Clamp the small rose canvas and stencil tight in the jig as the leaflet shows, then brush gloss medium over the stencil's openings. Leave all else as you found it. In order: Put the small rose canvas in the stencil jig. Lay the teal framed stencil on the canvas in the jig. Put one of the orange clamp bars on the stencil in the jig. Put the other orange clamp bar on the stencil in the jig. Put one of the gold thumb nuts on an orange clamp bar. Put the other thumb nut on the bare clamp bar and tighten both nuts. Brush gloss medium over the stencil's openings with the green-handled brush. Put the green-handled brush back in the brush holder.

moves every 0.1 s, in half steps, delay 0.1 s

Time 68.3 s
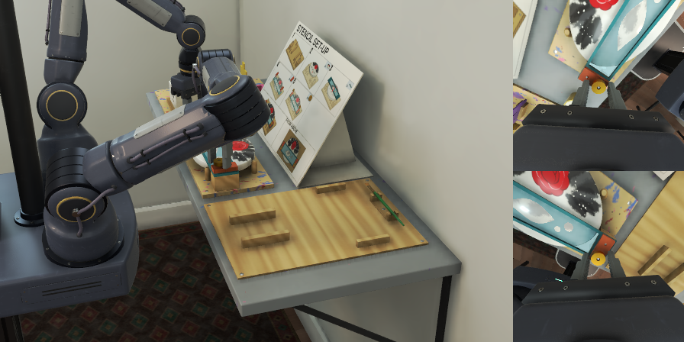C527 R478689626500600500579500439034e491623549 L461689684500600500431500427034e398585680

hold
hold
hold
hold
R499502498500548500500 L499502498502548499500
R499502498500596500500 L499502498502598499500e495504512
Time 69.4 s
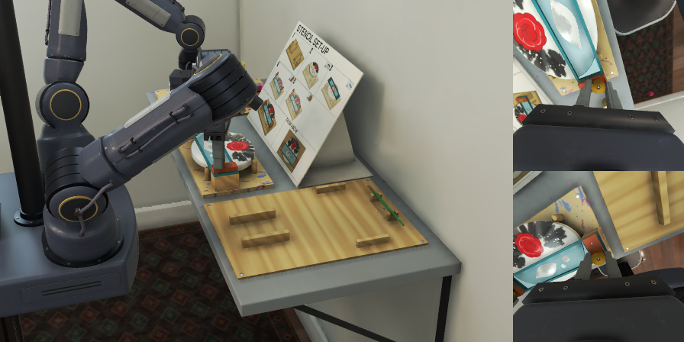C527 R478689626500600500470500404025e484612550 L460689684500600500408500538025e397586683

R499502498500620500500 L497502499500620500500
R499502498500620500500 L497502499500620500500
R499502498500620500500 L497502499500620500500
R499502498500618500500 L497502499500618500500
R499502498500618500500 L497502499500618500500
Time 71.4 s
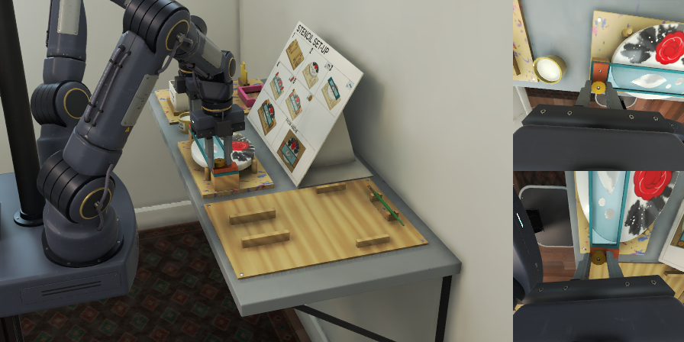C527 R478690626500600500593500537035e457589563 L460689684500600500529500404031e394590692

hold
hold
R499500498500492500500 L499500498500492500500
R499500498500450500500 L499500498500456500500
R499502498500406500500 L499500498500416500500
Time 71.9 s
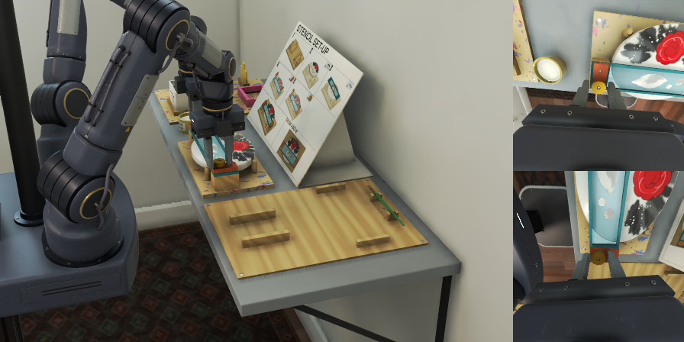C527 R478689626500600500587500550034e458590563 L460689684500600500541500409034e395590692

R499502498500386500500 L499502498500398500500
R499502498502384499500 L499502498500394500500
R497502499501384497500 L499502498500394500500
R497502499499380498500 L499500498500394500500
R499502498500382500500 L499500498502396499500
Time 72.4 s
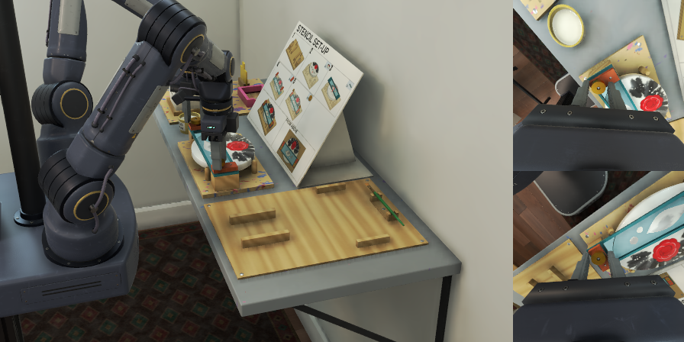C527 R478689626501600500497500600034e465594558 L460689684500600500598500482034e395588689

R501502497500382500500 L499500498502394499500
R499502498500382500500 L499502498500394500500
R497502499500382500500 L497502499500394500500e498500497
R499500498500382500500 L497502499500394500500
R499500498500382500500 L497502499500394500500
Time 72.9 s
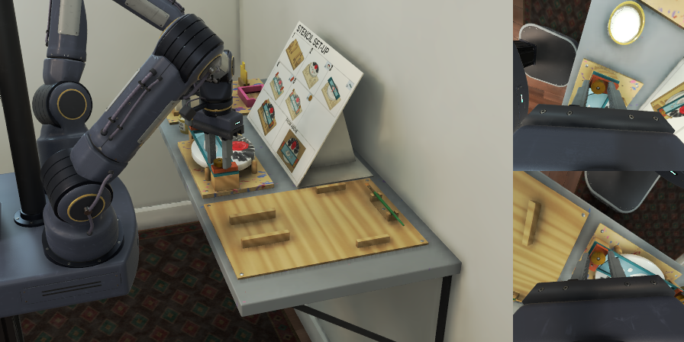C527 R478689626500600500409500542034e473600554 L460689684500600500569500572034e395588687

R499502498500384500500 L499500498500396500500
R499504498500384500500 L499500498500394500500
R497502499500384500500 L499502498500394500500
R497502499500384500500 L499502498500396500500
R499502498500380500500 L499502498500392500500
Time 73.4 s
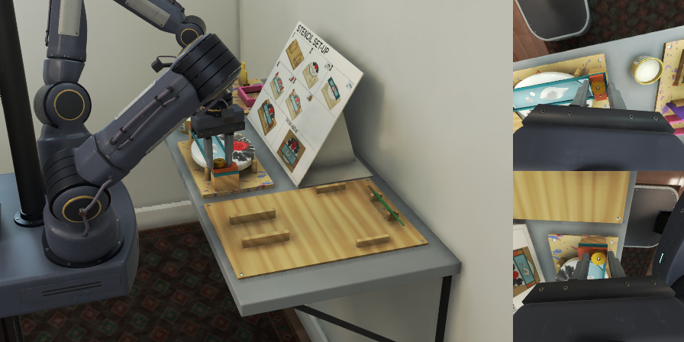C527 R478689626500600500420500440034e480607551 L460689684500600500479500598034e396587685

R499502498500384500500 L499500498500394500500
R499502498500384500500 L499500498500394500500
R497502499500382500500 L499502498502394499500
R497502499500382500500 L499502498502396499500
R499502498500380500500 L497502499499394498500
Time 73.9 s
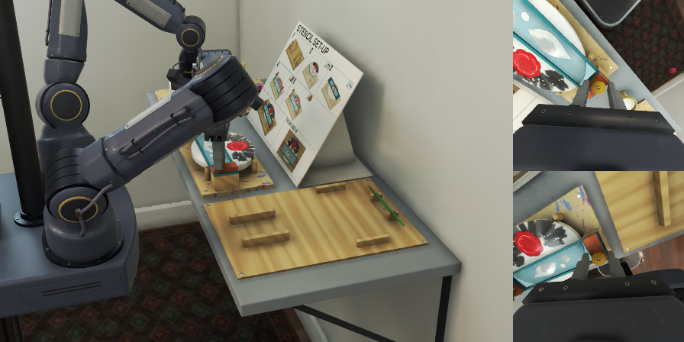C527 R478689626500600500515500401034e487616549 L461689684500600500407500538034e397586683

R499502498500380500500 L497500499499392498500
R499500498500392500466 L499500498500400500466
R499502498499430498500 L499502498500436500500
R499502498499472498500 L497502499500476500500
hold
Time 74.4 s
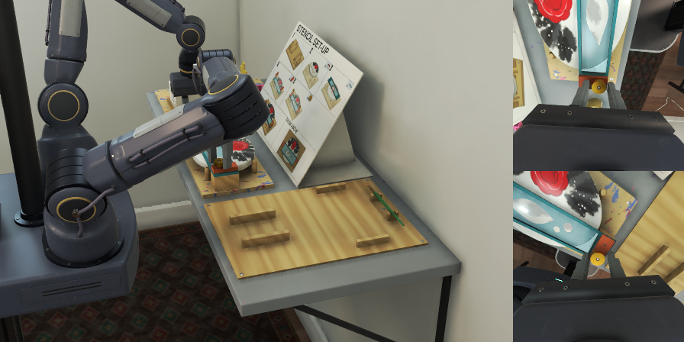C527 R478690626500600500579500439032e491623549 L460689684500600500404500471027e397585681

hold
hold
R499500498500508500500 L499500498500508500500
R499500498500550500500 L499500498500544500500
R499500498500594500500e486474499 L499500498500582500500
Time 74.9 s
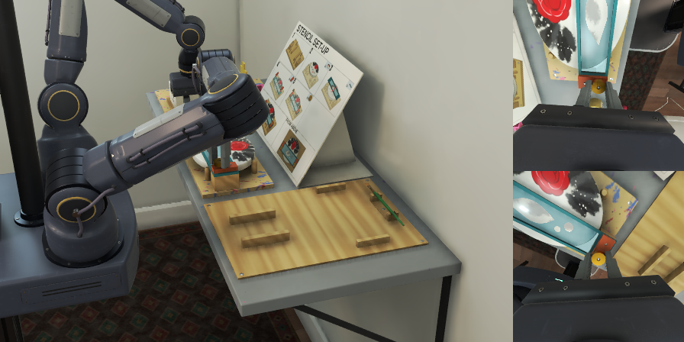C527 R478689626500600500569500428025e490621549 L460689684500600500401500484025e397585682

R499500498502614499500 L499500498500602500500
R499500498502616499500 L499500498500606500500
R499502498500616500500 L499502498500606500500
R497502499500616500500 L497502499500604500500
R497502499500618500500 L497500499500606500500e494504513
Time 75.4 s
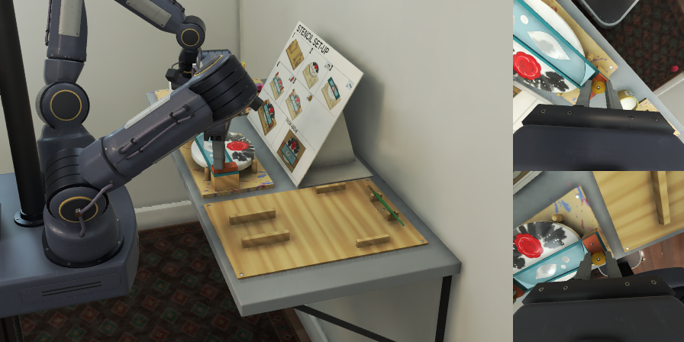C527 R478690626500600500471500404025e484612550 L461689684500600500430500571025e397586683

R497500499500620500500 L497500499500608500500
R499500498502620499500 L497500499500608500500
R499502498502620499500 L497500499500608500500
R499502498500618500500 L497500499500606500500
R499502498500616500500 L497500499500604500500
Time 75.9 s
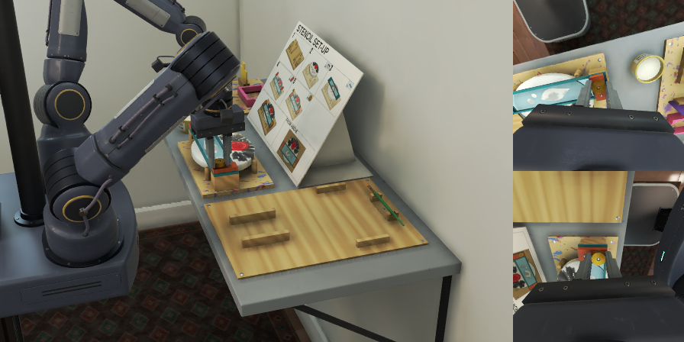C527 R478690626500600500402500482025e477603552 L461690684500600500520500598025e396587686

R499502498500620500500 L497500499500608500500
R500500500500618500500 L497500499500606500500
R500502500500618500500 L497502499500606500500
R500502500500616500500 L498502501500604500500
R500502500500616500500 L498500501500604500500
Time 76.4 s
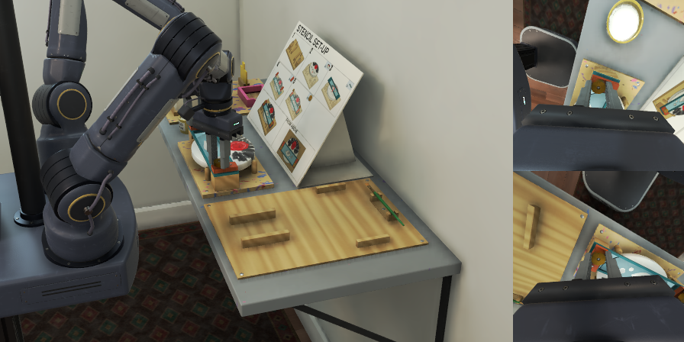C527 R478690626500600500440500580025e469597556 L460690684500600500593500536025e396588688

R500502500500616500500 L498500501500604500500
R499502498500618500500 L498500501500606500500
R499500498500618500500 L498500501500606500500
R499502498500620500500 L498500501502608499500
R499502498500616500500 L498500501502606499500e494506513
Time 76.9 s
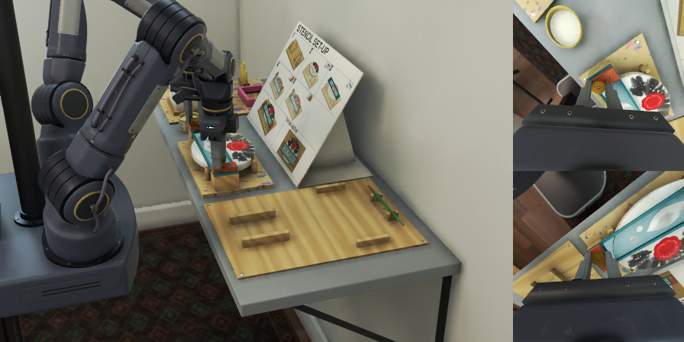C527 R478690626500600500542500591025e462592560 L460690684500600500582500443025e395589690

R499502498500618500500 L498500501500606500500
R499502498500610500510 L500500500500598500510
R499500498500572500509 L500500500500564500509
L500500500500522500500
R499500498500504500500
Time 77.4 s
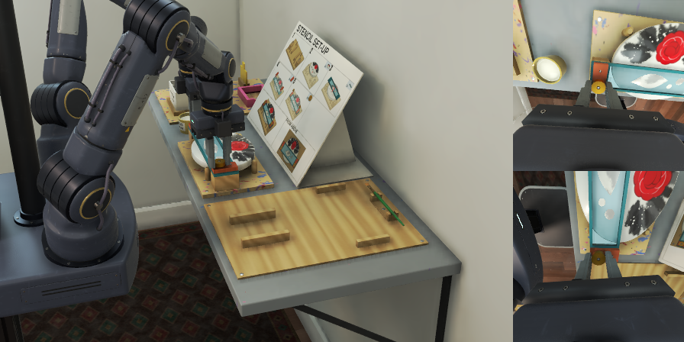C527 R478690626500600500593500538036e457589563 L460690684500600500529500404036e394591693

R499502498
hold
hold
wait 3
R499502498499452498500 L499502498502454499500
R499502498499404498500 L499502498502406499500
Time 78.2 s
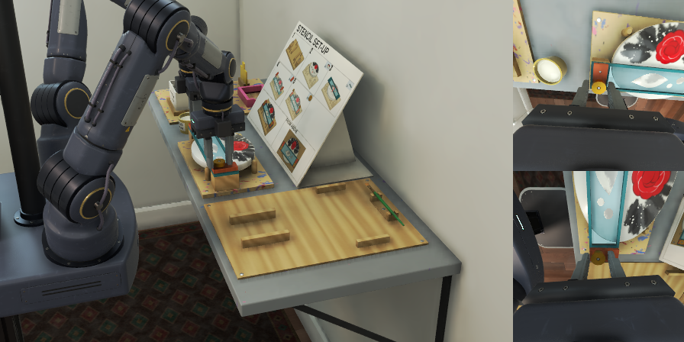C527 R478690626500600500587500550034e458590563 L460690684500600500541500409034e395590692

R498500497500386500500 L498502497499386498500
R499500498500384500500 L496502498499384498500
R497502499500384500500 L497500499500384500500
R497502499500386500500 L499500498500384500500
R499502498500386500500 L499500498500384500500
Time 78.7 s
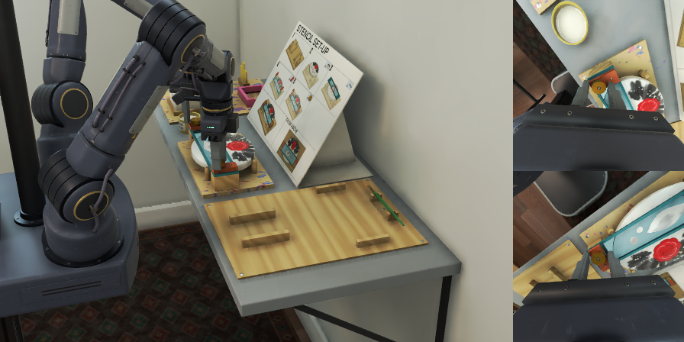C527 R478690626500600500499500600034e465594558 L460690684500600500600500491034e395588689

R499502498500384500500 L499502498500384500500
R499502498502384499500 L499502498500386500500
R499502498502384499500 L499502498500384500500
R499500498500386500500 L499500498500384500500
R499502498499386498500 L499500498500384500500
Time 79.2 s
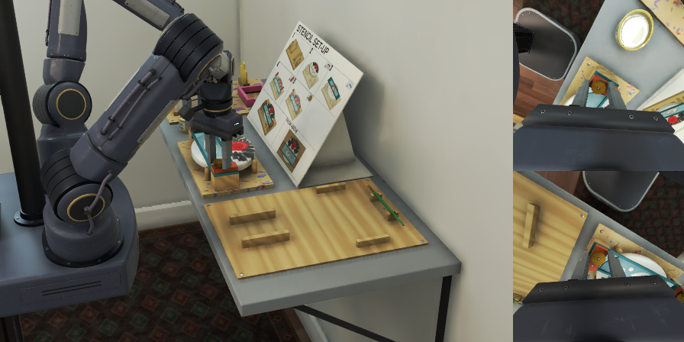C527 R478690626500600500412500547034e473599554 L460690684500600500555500584034e396587686

R499502498500384500500 L499502498500384500500
R497502499500382500500 L499502498500384500500
R499502498500384500500 L499502498500384500500
R499502498500384500500 L497500499499384498500
R499502498500384500500 L497500499499384498500e496498498
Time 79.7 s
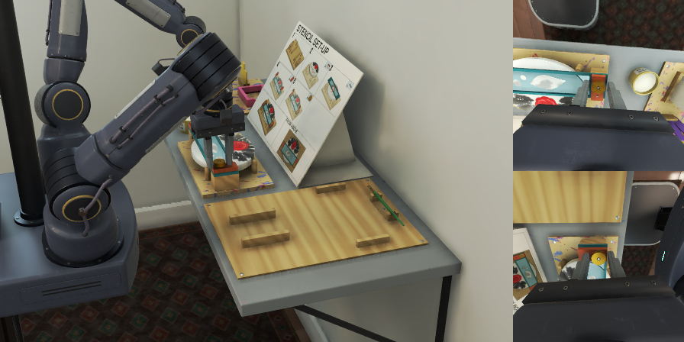C527 R478690626500600500416500446034e480607551 L460690684500600500454500589034e397586684

R497502499500382500500 L497502499500382500500
R497502499500384500500 L499502498500384500500
R499502498500384500500 L499502498500382500500
R499502498500386500500 L499500498500384500500
R499502498499390498466 L499500498500390500466
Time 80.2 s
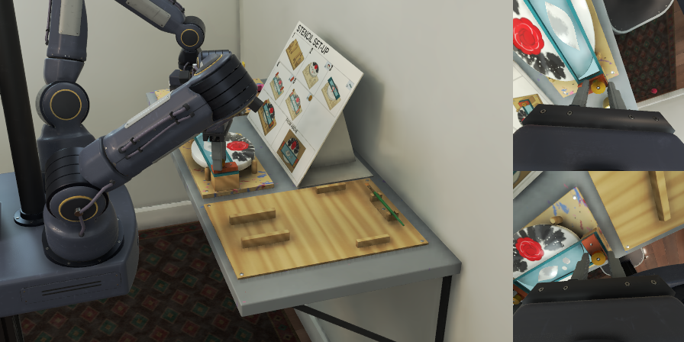C527 R478690626500600500507500400034e487616549 L460690684500600500400500502034e397585683

R497500499499430498500 L499502498500430500500
R497500499500476500500 L497502499
hold
R499502498500500500500
L499502498500500500500
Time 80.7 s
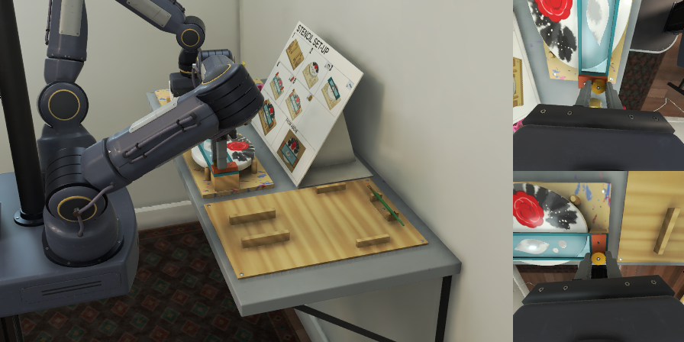C527 R478690626500600500538500407025e488618549 L460690684500600500404500471025e397585682

R499502498500508500500 L499502498500508500500
R499502498500544500500 L499502498500546500500
R499502498500584500500 L499502498500588500500
R499502498500602500500 L499502498500606500500
R499502498500606500500e480472502 L499502498500612500500
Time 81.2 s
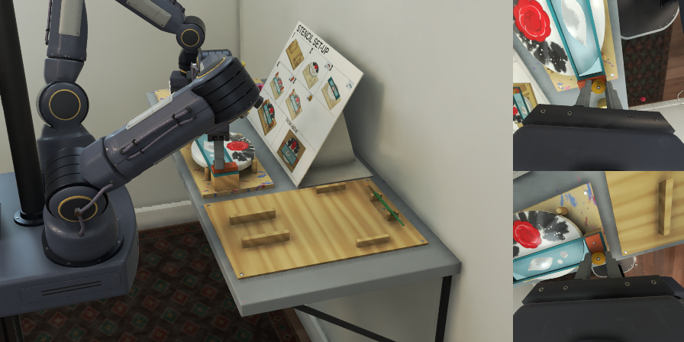C527 R478690626500600500487500401025e485613550 L460690684500600500403500524025e397585683

R499502498500606500500 L499502498500612500500
R499502498500610500500 L497502499500614500500
R499502498500608500500 L497502499500612500500
R499502498500608500500 L497502499500612500500
R499502498500606500500 L497502499500612500500
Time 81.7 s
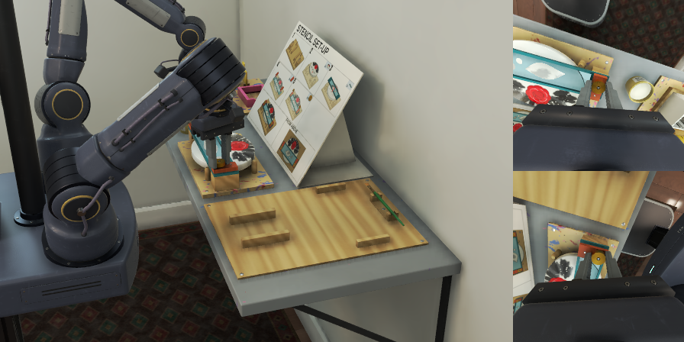C527 R478690626500600500410500456025e479606552 L461690684500600500470500596025e397586685

R499502498500608500500 L497502499500614500500
R499502498500608500500 L497502499500612500500
R499502498500608500500 L497502499500612500500
R499502498500608500500 L497502499500612500500e494506513
R499502498500606500500 L497502499500610500500
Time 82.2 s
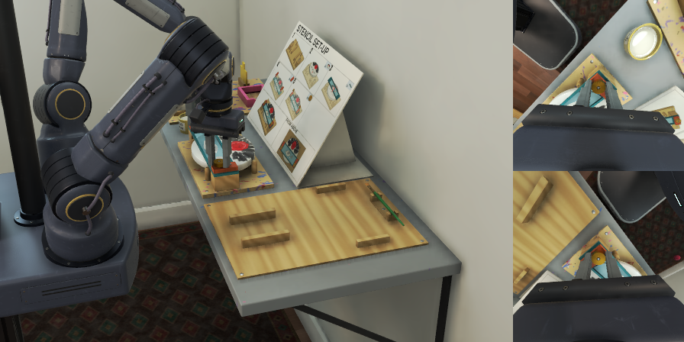C527 R478690626500600500415500552025e472599555 L461690684500600500568500573025e396587687

R499502498500606500500 L497502499500612500500
R499502498500606500500 L498502501500612500500
R499502498500606500500 L498502501500612500500
R499502498500608500500 L498502501502612499500
R499502498500608500500 L498502501502612499500
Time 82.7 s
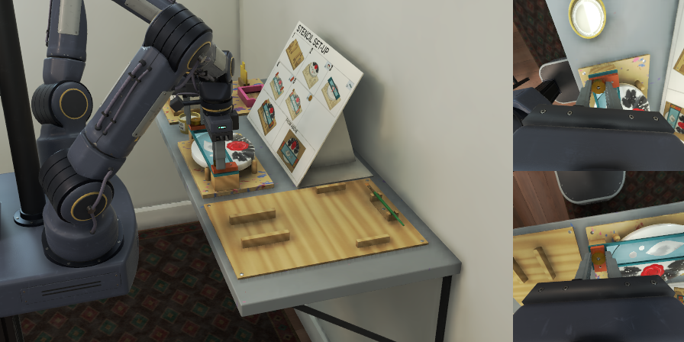C527 R478690626500600500495500600025e466594558 L460690684500600500598500480025e395589690

R499502498500610500500 L498502501502616499500
R499502498500610500500 L497502499500616500500
R499502498500604500500 L497502499500608500500
R497502499500566500500 L497502499500568500500
R497502499500524500500 L497502499502526499500
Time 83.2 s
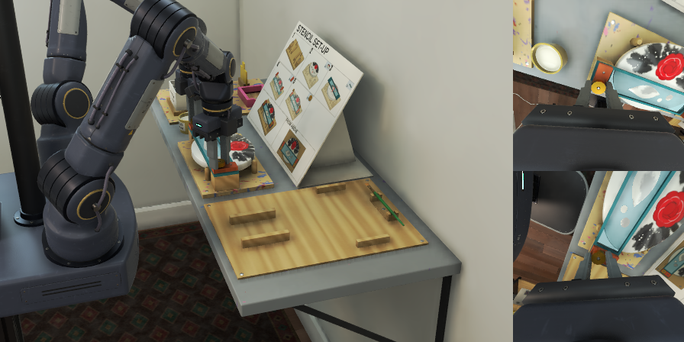C527 R478690626500600500573500569026e460590562 L460690684500600499546499411026e395590692

hold
hold
L497502499501528502500
L497502499501552502500
L500502500500540500500
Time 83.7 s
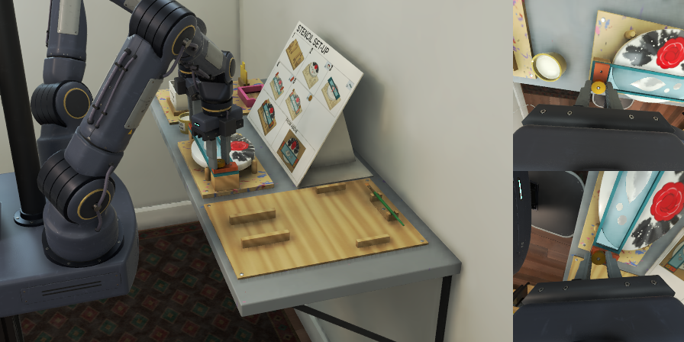C527 R478690626500600500574500567026e460590562 L460690684500600500527500404026e394590692

hold
hold
hold
R499502498500502500520 L497500499500500500519
hold
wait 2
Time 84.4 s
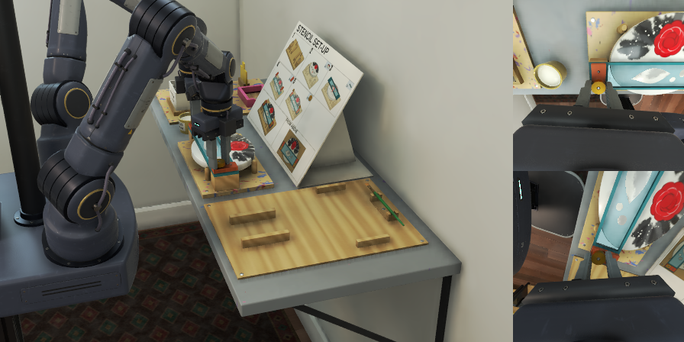C527 R478690626500600500574500567033e460590562 L460690684500600500520500402026e394590693

hold
L499502498
R505490497500498500500 L499488498
R517468493500496500500 L499462498
R541462483496480498500 L490440510500490496500
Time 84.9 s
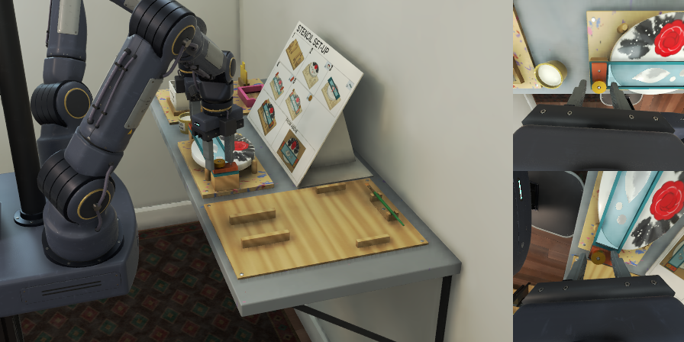C527 R479688626500600500574500567046e460590560 L460688685500600500520500402045e393589691

R575474473491456496500 L474426531500474491500
R593492470487438494500 L458438552498460488500
R595502469488430491500 L448462566498452485500
R588506473490426490473 L443484574500450484500
R584506473490426487500 L443492574502448483500
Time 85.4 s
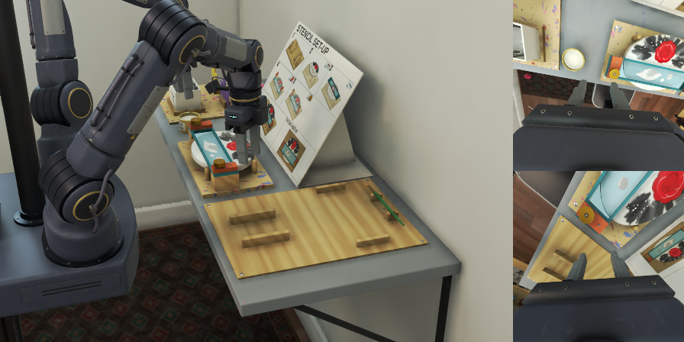C527 R500683619507599493535504594046e467595558 L451673697510599500548495413045e377582672

R579504478491426484500 L447494572502446483500
R576504480493426483500 L447494569504448484500
R574504481494426485500 L449496568507448484500e496492452
R571504483498426485500 L451494567509448483500
R569504484500426484500 L450494565510448485500
